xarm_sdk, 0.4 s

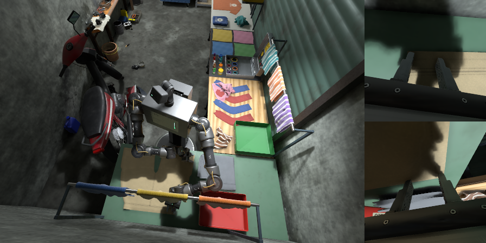R 189 264 818, -19 59 -79, -95 -32 0, 49. L 628 271 819, 57 7 -82, 12 -99 0, 42. Base. Camera 635 336 2278, -45 -18 -88, -41 91 2
right.set_servo_cartesian([189.1, 263.5, 818.1, -179.8, 38.1, -71.2])
right.set_gripper_position(378)
left.set_servo_cartesian([628.0, 271.5, 818.6, -179.9, -35.0, 7.0])
left.set_gripper_position(327)
base.move(0.0, 0.0, 0.0)

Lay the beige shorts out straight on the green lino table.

right.set_servo_cartesian([189.1, 263.5, 815.9, -179.7, 38.2, -71.2])
right.set_gripper_position(331)
left.set_servo_cartesian([628.1, 271.6, 816.4, -179.9, -35.0, 7.0])
left.set_gripper_position(273)
